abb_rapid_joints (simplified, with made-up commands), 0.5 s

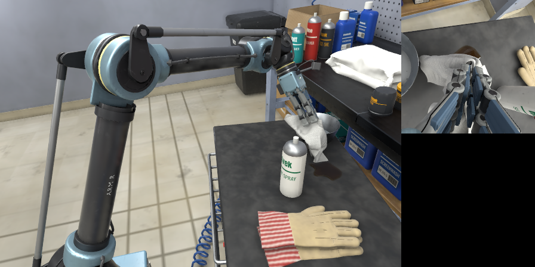R joints -33 26 103 -35 93 -111, 956 283 159, 26 -51 -82, -64 -73 25, 5. Camera 511 -440 644, 11 84 -54, 98 -19 -10
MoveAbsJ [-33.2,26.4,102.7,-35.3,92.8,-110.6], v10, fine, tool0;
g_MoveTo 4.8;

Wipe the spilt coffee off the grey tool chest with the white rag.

MoveAbsJ [-31.0,29.2,102.2,-36.6,96.1,-107.8], v80, fine, tool0;
g_MoveTo 0.0;
